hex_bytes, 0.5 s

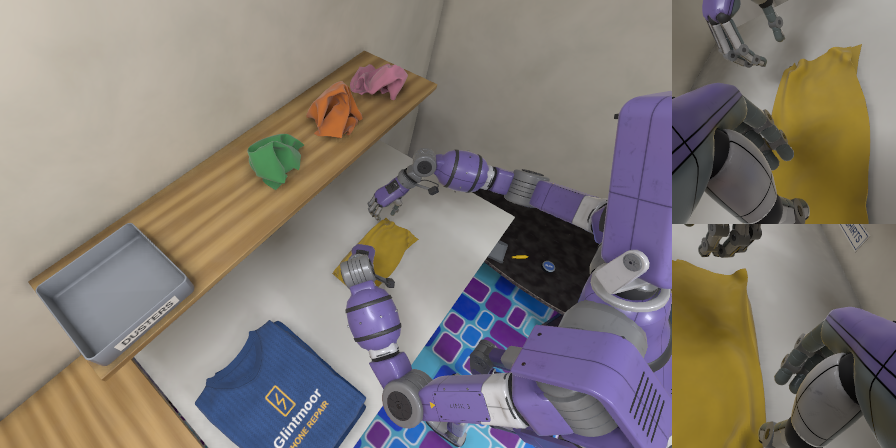R 165 955 676, 0 100 0, -95 0 -32, 36, tips 15 21 125, 21 72 125, 4 73 125, -12 73 121. L 87 956 473, 0 100 0, -18 0 -98, 36, tips 15 -21 124, 21 -72 125, 4 -72 125, -13 -73 121. Base. Camera 1826, 0 83 56, 100 0 0

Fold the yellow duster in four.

8608618037F97FB66C9FD8008008008008008008008008008008008008B77C78027FB7EE97F9E6800800800800800800800800800800800800800800800
